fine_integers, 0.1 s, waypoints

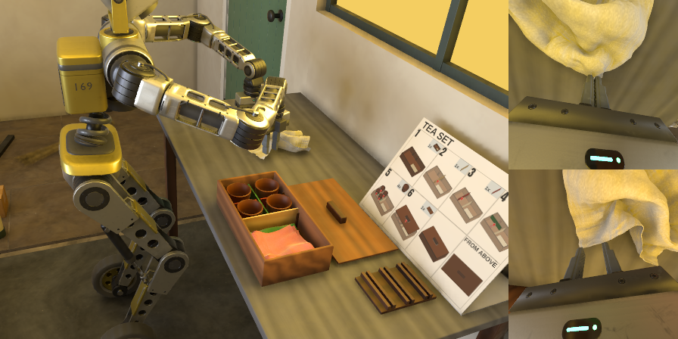R 474 -107 42, 1 -1 -100, 90 44 0, 33. L 467 71 35, 0 0 -100, -100 -5 0, 1. Base. Camera -58 -1337 803, 31 79 -53, 94 -32 7
47352,-10658,4205,16607,26554,-69,3268,46703,7061,3521,-22727,21676,90,125,0,0,0

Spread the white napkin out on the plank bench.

47148,-10087,2360,16703,26505,-56,3268,46768,7035,3505,-22696,21693,70,0,-1,0,1
